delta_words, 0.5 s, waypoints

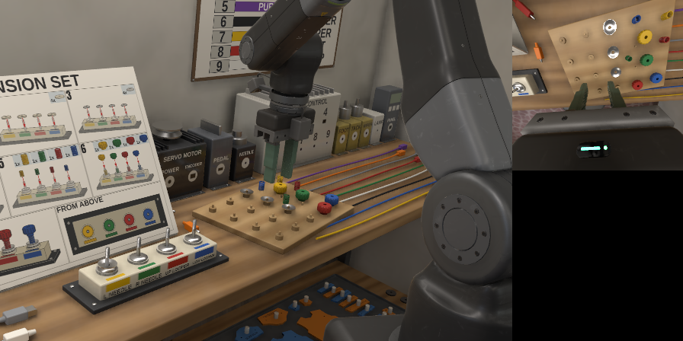R 85 388 1056, 0 100 0, 68 0 73, 37. Base. Camera 492, 4 34 94, 99 -11 0

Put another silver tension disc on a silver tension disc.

R right 32 down 48 away 36 tipaway 0 B500500500
